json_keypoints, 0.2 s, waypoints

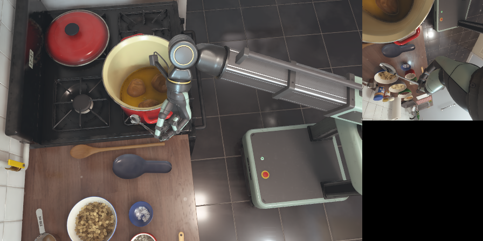R 773 -14 314, 60 77 -23, -50 14 -86, 0, tips 14 40 124, 23 50 125, 6 52 125, -11 43 56. Camera 739 177 1059, -4 -29 -96, -100 10 1
{"arm": {"points": [700.5, -105.5, 340.9, 777.6, -14.9, 322.4, 767.7, -12.1, 305.3], "thumb": [14.2, 40.0, 123.8], "index": [22.6, 50.3, 125.2], "middle": [6.3, 52.4, 125.0], "ring": [-10.7, 42.8, 55.5]}}

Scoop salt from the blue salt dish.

{"arm": {"points": [731.4, -44.8, 335.8, 769.8, 54.4, 279.4, 760.2, 47.0, 263.4], "thumb": [16.8, 57.4, 116.4], "index": [20.5, 39.3, 120.3], "middle": [5.5, 44.0, 120.8], "ring": [-10.2, 42.4, 55.7]}}
